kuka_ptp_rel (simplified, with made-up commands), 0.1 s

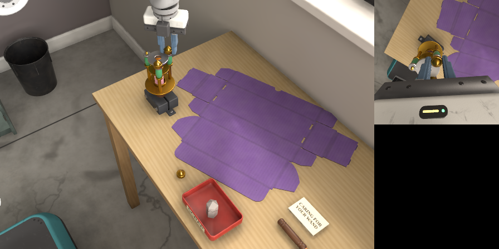R joints 0 47 66 0 66 -43, 737 0 203, 2 0 -100, 68 -73 1, 23. Torso joints 482. Camera 292 -730 926, 36 51 -78, 82 -58 -1

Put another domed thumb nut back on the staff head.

PTP_REL {A1 0.00, A2 0.04, A3 -0.10, A4 -0.03, A5 0.12, A6 11.96}
GRIP(17.3)
